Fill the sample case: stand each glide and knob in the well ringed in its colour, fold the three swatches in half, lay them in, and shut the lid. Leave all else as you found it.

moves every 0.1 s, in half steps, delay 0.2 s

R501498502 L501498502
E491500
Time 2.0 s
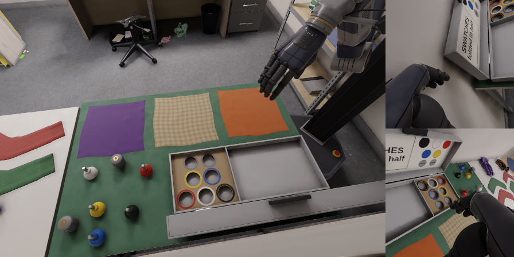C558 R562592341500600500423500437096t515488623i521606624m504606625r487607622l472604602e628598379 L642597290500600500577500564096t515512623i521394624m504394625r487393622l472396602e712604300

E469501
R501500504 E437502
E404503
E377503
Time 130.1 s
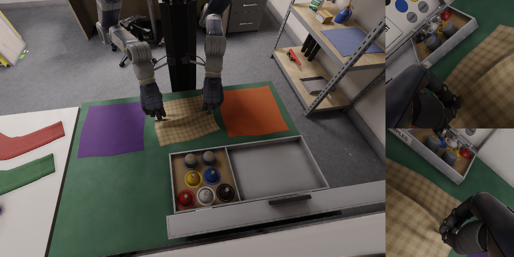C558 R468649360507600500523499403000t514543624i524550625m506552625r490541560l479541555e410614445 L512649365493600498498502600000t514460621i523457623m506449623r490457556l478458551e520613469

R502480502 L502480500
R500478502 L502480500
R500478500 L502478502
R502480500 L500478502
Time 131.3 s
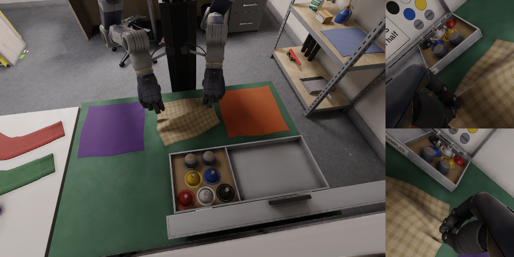C558 R468640360507600500523499403000t514543624i524550625m506552625r490541560l479541555e413616443 L512640365493600498497502600000t514460621i523457623m506449623r490457556l478458551e522615466

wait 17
Lt504484493
hold
hold
hold
hold
hold
hold
hold
hold
hold
hold
L500504500
L500510500
L502518498
L502522498
L503522496
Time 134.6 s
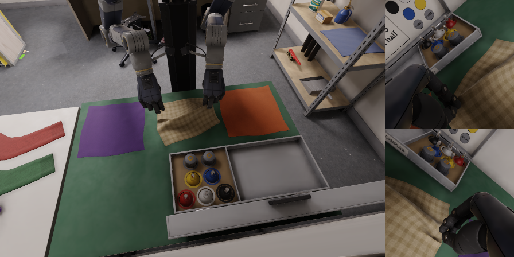C558 R468640360507600500523499403000t514543624i524550625m506552625r490541560l479541555e413616443 L512641365493600498498502600000t514460621i523457623m506449623r490457556l478458551e522615466

L501522494
L501522494
L503522494
L503520492
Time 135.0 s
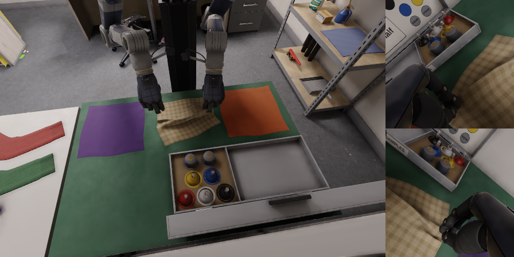C558 R468640360507600500523499403000t514543624i524550625m506552625r490541560l479541555e413616443 L512646364493600498498502600000t514460621i523457623m506449623r490457556l478458551e522615466

L501520490
L501520490
L503520490
L504516488
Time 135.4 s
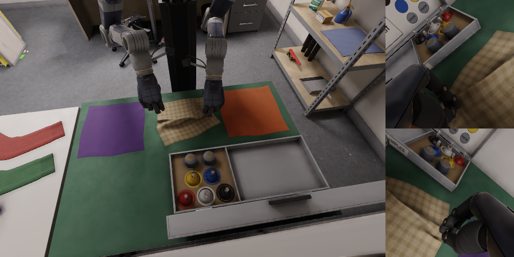C558 R468640360507600500523499403000t514543624i524550625m506552625r490541560l479541555e413616443 L513651362493600498498502600000t514460621i523457623m506449623r490457556l478458551e522615465

L501514490
L501510492
L501506496
L500502498
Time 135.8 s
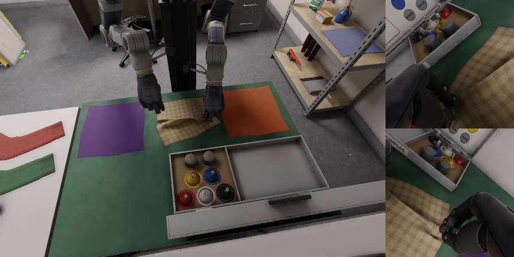C558 R468640360507600500523499403000t514543624i524550625m506552625r490541560l479541555e413616443 L513655360493600498498502600000t514460621i523457623m506449623r490457556l478458551e523616463

hold
hold
Lt504485494i496508496
Lt503496498i500498500m500498499r500501502l500501501
Lt501516503i502477504m500480502r500502506l501501503
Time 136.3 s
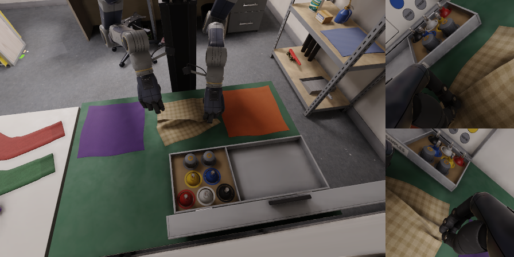C558 R468640360507600500523499403000t514543624i524550625m506552625r490541560l479541555e413616443 L513656359493600498498502600000t514460621i523457623m506449623r490457556l478458551e524617463

Lt501531504i502462503m500474503r501503506l501503506
Lt501531503i501468501m500472502r500501507l501502507
Li499478499
Li498490499r500499503l500500502
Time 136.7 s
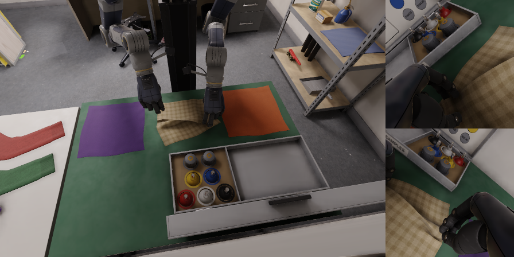C558 R468640360507600500523499403000t514543624i524550625m506552625r490541560l479541555e413616443 L513656359493600498498502600047t515485625i526424626m506422626r490460563l479461557e524617463

Lt500502500l500500501
Li499499500r500500501
hold
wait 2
L502488502
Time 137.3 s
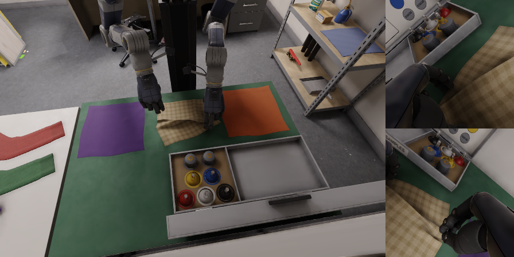C558 R468640360507600500523499403000t514543624i524550625m506552625r490541560l479541555e413616443 L513656359493600498498502600063t515492624i524415626m506414625r490460566l479461560e524617463

L502476502
R500500500500498502500 L500472502498502498500
R502500500498494502500 L500474500498506498500e501504492
R505504495497490504500 L500476500501510496500e506506489
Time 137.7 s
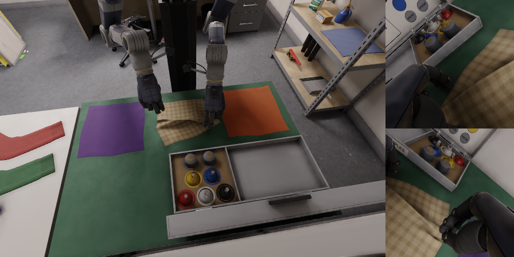C558 R468640360506600500524499403000t514543624i524550625m506552625r490541560l479541555e413616443 L513652359494600498498502600063t515492624i524415626m506414625r490460566l479461560e524617462

R506508489497488506500 L504480499501512494500
R510512483497488506500 L505486497499512494500
R511516479497488506500 L507488495499512494500
R511518477497488506500 L506492497499512494500
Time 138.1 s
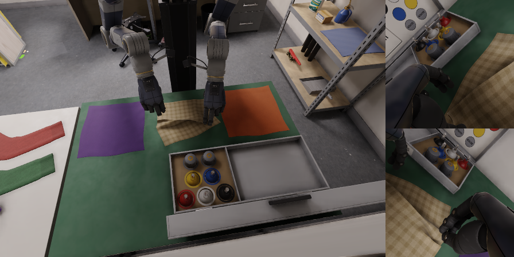C558 R469642357503600499532498405000t514543624i524550625m506552625r490541560l479541555e414617441 L514647358497600498506503600063t515492624i524415626m506414625r490460566l479461560e526618459

R511518479497490504500 L506494497499510496500
R508514483497494504500 L506498497498508498500
R506510487498496502500 L504498499500504498500
L502498500500502498500
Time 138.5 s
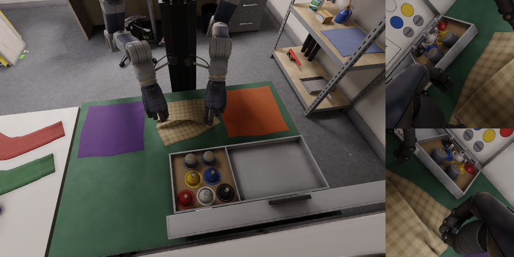C558 R471645353500600498538498408000t514543624i524550625m506552625r490541560l479541555e417619438 L515646357501600497513503599063t515492624i524415626m506414625r490460566l479461560e528619458

hold
R500498502
hold
hold
hold
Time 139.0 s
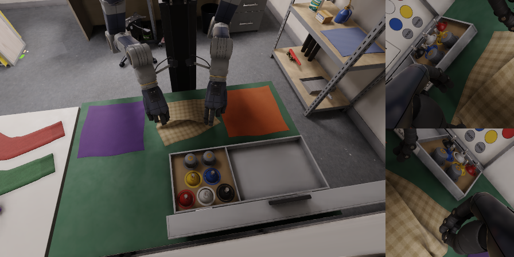C558 R471646351500600497539497408000t514543624i524550625m506552625r490541560l479541555e419620437 L516646357501600497515503599063t515492624i524415626m506414625r490460566l479461560e529620457

Li500499500
Lt500505501i499494501m500497501r500501505l500500501
Lt500512501i498489501m499490501r499499525l501502514
Lt500517499i498484499m498484500r497473550l499490538
Lt500514498i498487498m498484499r498439547l494458546
Lm499489499r499441526l492436525
Lr500467504l495451503
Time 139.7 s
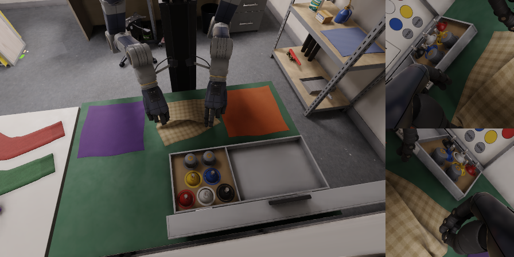C558 R471646351500600497539497408000t514543624i524550625m506552625r490541560l479541555e419620437 L516646357501600497515503599092t515507625i522399626m505401626r488447609l479459590e529620457

Lr500486498l500478495
Li500498499r500492499l500493497
Ri500499500m500499500 Ll500497498
Rt501494502i501509503m500504502r500500502 Ll500497498
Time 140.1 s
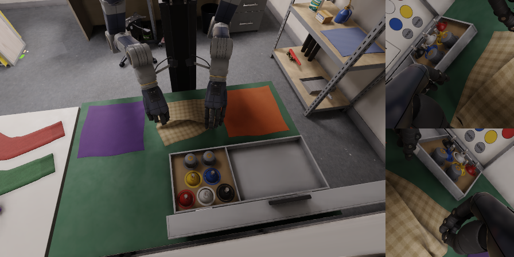C558 R471646351500600497539497408000t514543624i524550625m506552625r490541560l479541555e419620437 L516646357501600497515503599096t515512623i521396625m504393625r488397622l472399604e529620457

Rt500477504i502527504m500514503r500496516l502496507
Rt500457502i500539502m500534504r498511546l502498530
Rt501463500i497537498m498544500r496550557l497523549
Rt501468495i497529495m498532498r497562540l491561539
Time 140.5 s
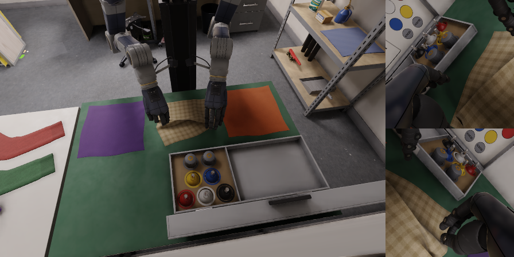C558 R471646351500600497539497408022t515528627i525568629m506562627r490537572l480537560e419620437 L516646357501600497515503599096t515512623i521398625m504393625r488393622l473399604e529620457

Rt500482496i497517496r499551512l492559516 Ll499497498
Ri499510497m499509498l496539496
Rr501510499l500513495
Rl500506497
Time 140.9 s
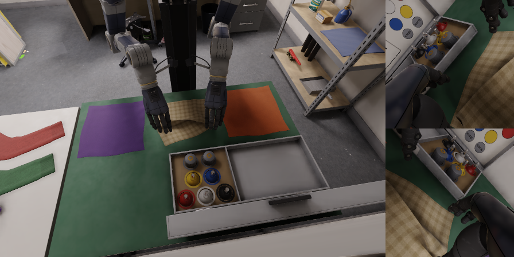C558 R471646351500600497539497408096t515490624i521602626m505601627r487600623l472595607e419620437 L516646357501600497515503599096t515512623i521398625m504393625r488393622l473399604e529620457

B493500500
B479500500
R501498506 B464500501
B454500501
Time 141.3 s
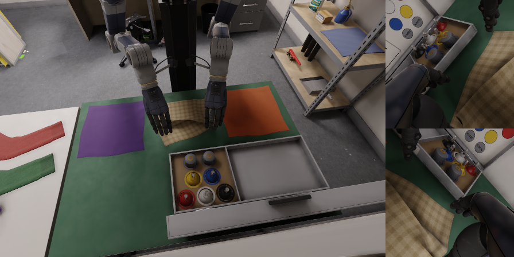C558 R471646351500600497539498408096t515488623i521606624m504606626r488607622l472603603e419620438 L516646357501600497515502599096t515512623i521398625m504393625r488393622l473399604e529620458

B451500500
B457500500
B471500501
B488500501
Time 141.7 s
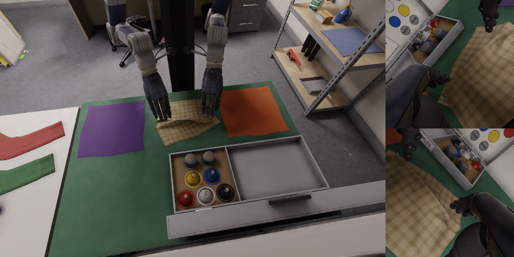C558 R468646374500600497540497408096t515488623i521606624m504606626r488607622l471604602e415620461 L513646379501600496515503599096t515512623i521398625m504393625r488393622l473399604e525620481

R502504488
hold
hold
hold
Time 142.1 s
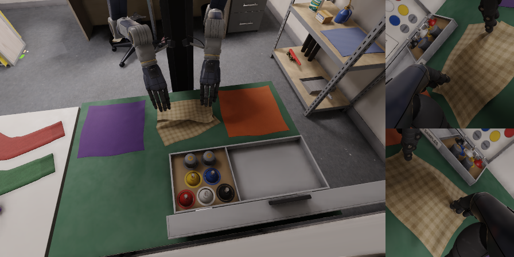C558 R468646377500600497540497408096t515488623i521606624m504606626r488607622l471604602e415620463 L512646383501600497514503599096t515512623i521398625m504393625r488393622l473399604e525620483

hold
hold
hold
hold
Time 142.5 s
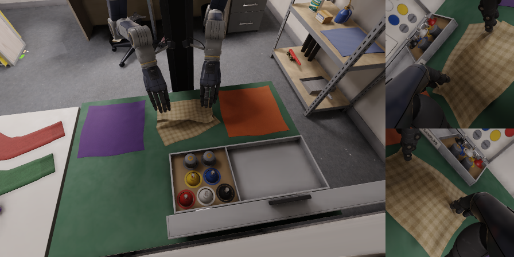C558 R468646378500600497540497408096t515488623i521606624m504606626r488607622l471604602e415620463 L512646384501600497515503599096t515512623i521398625m504393625r488393622l473399604e525620483

hold
hold
hold
hold
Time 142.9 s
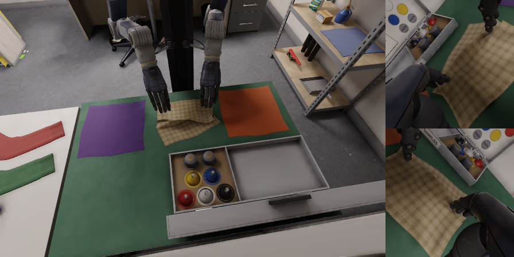C558 R468646377500600497540497408096t515488623i521606624m504606626r488607622l471604602e415620463 L512646383501600497514503599096t515512623i521398625m504393625r488393622l473399604e525620483

hold
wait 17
R500502502t500503501i500497501m500497500r500497500l501498501 L500502500t500492502i500501500m500504500r500504500l500503502
R500504500t500511501i500489501m500488499r500488500l501491504 L500504500t500483502i500510500m500512500r500512500l500510505
R502506498t500511501i500489501 L500506500m500512500
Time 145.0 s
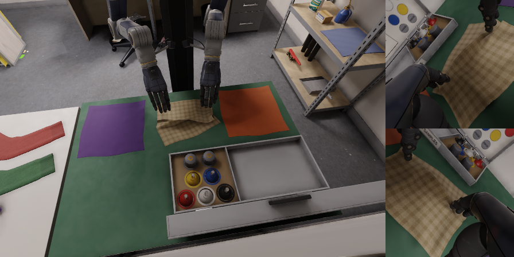C558 R468646377500600497540497408096t515488623i521606624m504606626r488607622l471604602e415620463 L512646383501600497515503599096t515512623i521398625m504393625r488393622l472398603e525620483

R502506498t500512500i500488500m500489500r500490499 L500508500t500489500i500507499m500512500r500511500l500510504
R502508498t500511500i500489500m500487501r500490499l500493503 L500508498t500491499i500508499m500512500r500511500l500511502
R500508498t500512500i500489500m500488500r500489500l500487503 L500508498500502500500t500492500i500511500m500512500r500511500l500506501
R500508498500498500500t500504500i500499500m500499500r500493500l500492502 L500508498t500496500i500504500m500505500r500509500l500504500
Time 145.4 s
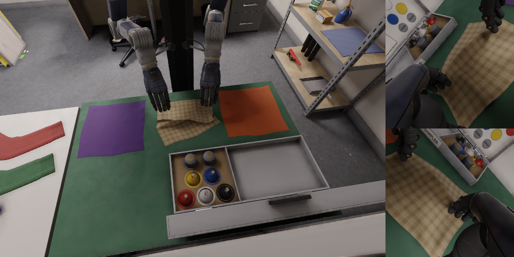C558 R468648377500600497540497408074t515502624i521591626m504592625r488593622l472595606e415620463 L512648383501600497515503599070t515494625i521409626m504409625r488408622l472410609e525620483

R502508498t501513499i499495499m500499499r500494500l500494500 L500508498t500497500i500505500m500504500
R502508498t500499500i499500500l500498500 L500508498t500494500m500501500
R502508500t500509500i500493500m500494500 L500508498t500499500i500503500m500502500
R500508500t500499500i500498500m500497500 L500508498t500492499i500505499m500504499
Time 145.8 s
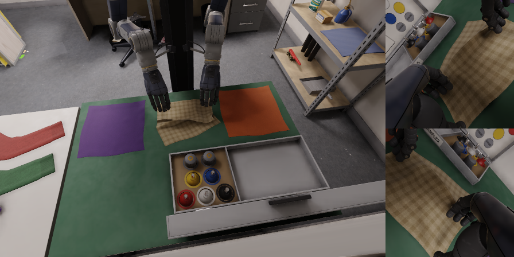C558 R469650376500600497541498409055t515514624i521583625m504585625r488582621l472584609e415620463 L512650382501600497515503599054t515487625i521418625m504418625r488418622l472416610e525620483

R500508498t500507499i500496500m500499500 L500508498t500502500i501500500m500501500
R502508498t500497500i500501500m500499500 L500508498500502500500
R502508498 L500508498
R502508498500498502500 L500508500i500499500
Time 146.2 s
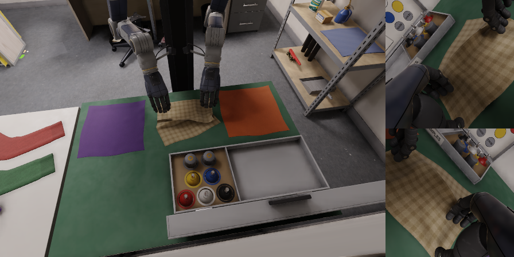C558 R469652375500600497541498409049t515517624i521579625m504581625r488581621l472583609e416620463 L512652381501600497515502599046t515482624i521422625m504421625r488419622l472417610e525620483

R500508498 L500508500
R500508500 L500508500502500500500
R500506500 L500506498
R502504500 L500504498
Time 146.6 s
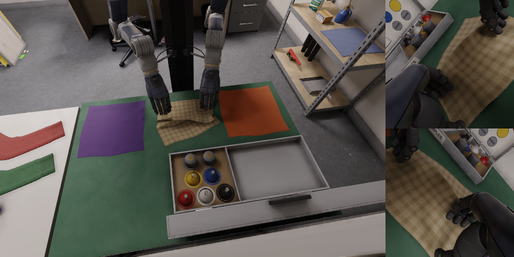C558 R469654374499600497541498409052t515514624i521580625m504580625r488581621l472583609e416620463 L512654380501600498516502599052t515486625i521420625m504419625r488419622l472417610e526620482

R502502500
L500500502
hold
hold
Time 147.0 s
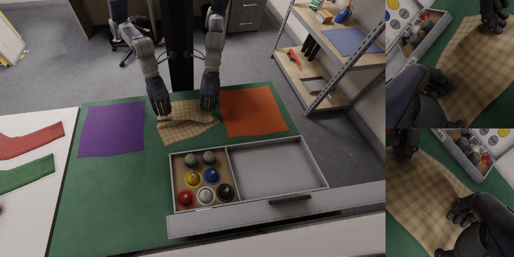C558 R469655374499600497541498409052t515514624i521580625m504580625r488581621l472583609e416620463 L512655380501600498516501599052t515486625i521420625m504419625r488419622l472417610e526621481

hold
hold
L499500504
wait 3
R500502502 L500500500
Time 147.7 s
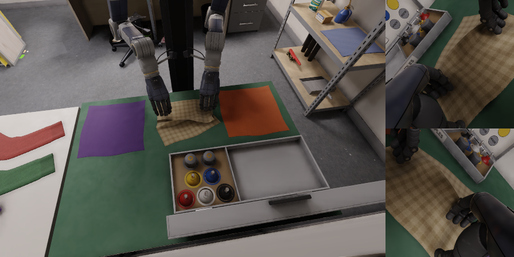C558 R469655374499600497541498409052t515514624i521580625m504580625r488581621l472583609e416620463 L512655380501600498516501599052t515486625i521420625m504419625r488419622l472417610e526620482

R500504502 L500502500
R500506502 L500504502
R500506502 L500506502
R500506502 L500506502
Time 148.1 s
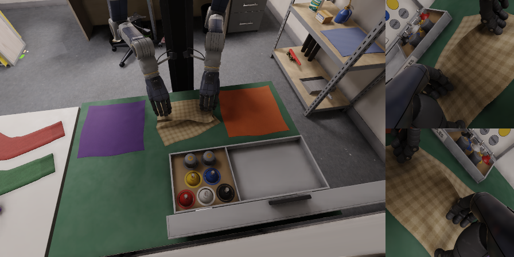C558 R469656374499600497541498409052t515514624i521580625m504580625r488581621l472583609e416620463 L512655380501600498516501599052t515486625i521420625m504419625r488419622l472417610e526620481

R500506502 L502506502
R500506502 L502506502
R500508502 L500506502
L500508502t499501500
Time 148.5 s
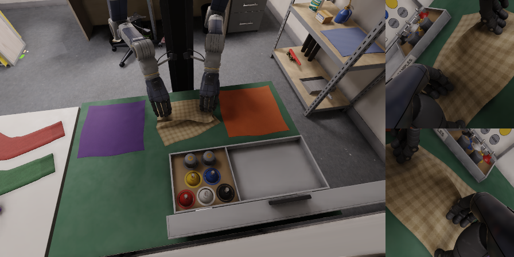C558 R469657374499600497541498409052t515514624i521580625m504580625r488581621l472583609e416620463 L512657380501600498516502599052t516486625i521420625m504419625r488419622l472417610e526620482

hold
R500506500
hold
R500506502500500500500t501499500 L502506500
hold
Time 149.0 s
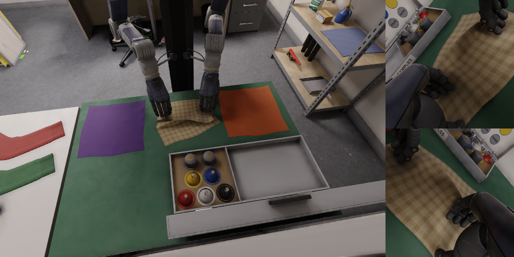C558 R469657374499600497541498409052t515513624i521580625m504580625r488581621l472583609e416620463 L512657380501600498516501599052t515486624i521420625m504419625r488419622l472417610e526620482

hold
Lt499501500
hold
R500506502500500500500t501508500i500492500m500492500r500492500l500491500 Lt500492500i500508500m500509500r500508500l500507500
R500506502502500500500t501512500i500488500m500488500r500488500l500488500 Lt500488500i500512500m500512500r500512500l500510500
Ri500488500m500488500r500488500l500488500 L500506502i500512500m500512500r500512500l500510499
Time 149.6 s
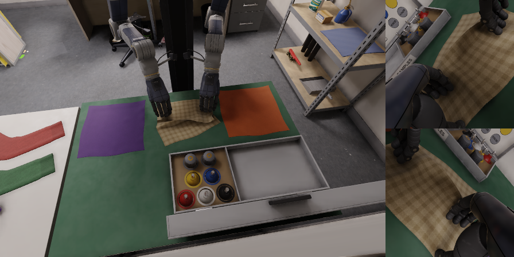C558 R469657374499600498541498409052t514513624i521580625m504580625r488581621l472582609e416620463 L512657380501600499516501599052t515487624i521420625m504420625r488419622l472417610e526620482

R500506498502500500500t501508499i500496499m500499499r500495500l500496500 Lt500491499i500504499m500502499r500506499l500506500
Rt503527493i500488496m500496498r500496500l500497500 Lt502471493i499511497m500506498r500505500l500506500
Rt505542485i499479493m500491497r500497500l500497500 Lt505456483i499519493m500510496r500504500l500505500
Rt505540482i499479493m500489497r500497500 Lt505456481i499520493m500512496l500504500
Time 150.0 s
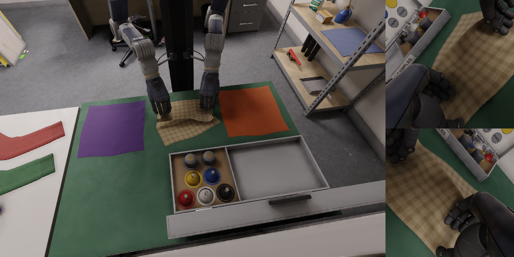C558 R469657375499600499542500409035t514519624i521569625m504568625r488568621l472570609e417620462 L512657381501600499516501599036t515483625i521432625m504431625r488432622l472428609e526620482

Rt503523488i500485495m500489497r500495500l500495500 Lt503476488i499515495m500511497r500505500l500506500
R497502504t503518491i500483495r500494500l500494500 L502502502t502485493r500505500l500506500
R498506502t503512495i500484495m500493499r500494500l500494500 L502506502t501490496i500514496m500507499r500506500l500506500
Rt501508497i499487496m501495500r500495500l501495500 Lt501494498i501511497r500506500l500505500
